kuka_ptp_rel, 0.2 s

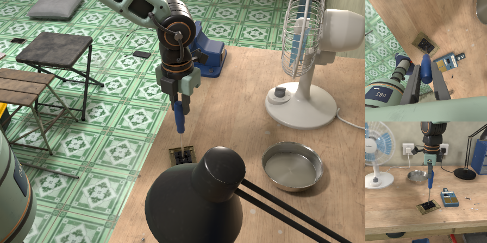R joints 23 35 3 99 -3 47 133, 557 -201 184, 0 0 -100, 48 -88 0, 19. Torso joints 249. Camera 269 -782 775, 32 65 -69, 87 -49 -5

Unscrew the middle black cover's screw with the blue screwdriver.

PTP_REL {A1 0.40, A2 0.06, A3 0.55, A4 0.08, A5 -0.43, A6 -0.11, A7 0.35}
GRIP(0.0)
